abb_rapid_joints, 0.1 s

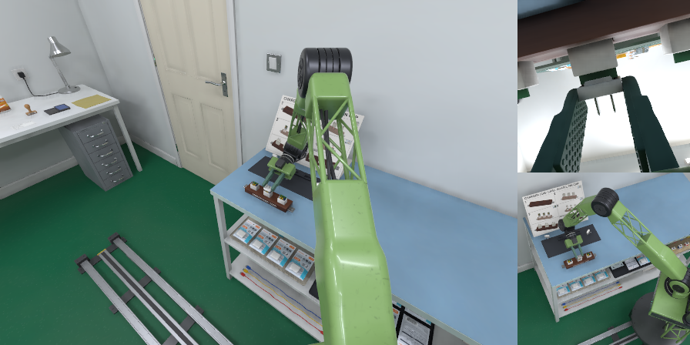R joints 9 55 98 34 92 15, 729 30 861, -66 66 -34, -71 -71 -1, 32. Torso joints 593. Head -9 39. Camera 25 181 1525, 77 -12 -63, -16 -99 0
MoveAbsJ [8.9,54.7,98.4,33.6,92.1,15.0], vmax, fine, tool0;
g_MoveTo 32.1;
Set_torso [592.8];
Set_head [-9.2,38.9];

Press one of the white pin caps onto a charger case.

MoveAbsJ [8.9,55.1,98.4,33.6,91.7,14.7], vmax, fine, tool0;
g_MoveTo 21.4;
